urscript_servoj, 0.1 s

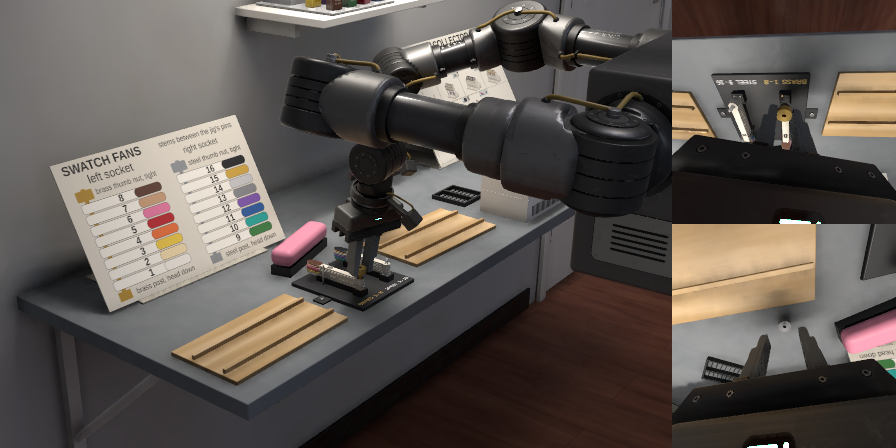R joints 94 11 -117 58 -62 7 144, 694 -185 57, 20 -1 -98, 5 100 0, 40. L joints 95 8 -110 94 -66 -7 158, 547 50 63, 19 -7 -98, 30 95 0, 20. Torso joints 689. Base. Camera -304 1290 743, 55 -75 -37, -81 -59 0
servoj([1.6377, 0.1948, -2.0403, 1.0185, -1.0819, 0.1275, 2.5051]) # right
rq_move(161) # right
servoj([1.6605, 0.1451, -1.9120, 1.6418, -1.1551, -0.1244, 2.7543]) # left
rq_move(210) # left
set_torso([0.689])
set_base([0.000, 0.000, 0.0000])

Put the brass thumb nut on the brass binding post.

servoj([1.6378, 0.1951, -2.0402, 1.0194, -1.0823, 0.1269, 2.5056]) # right
servoj([1.6569, 0.1453, -1.9137, 1.6398, -1.1528, -0.1277, 2.7517]) # left
rq_move(254) # left
set_base([0.000, 0.000, 0.0003])
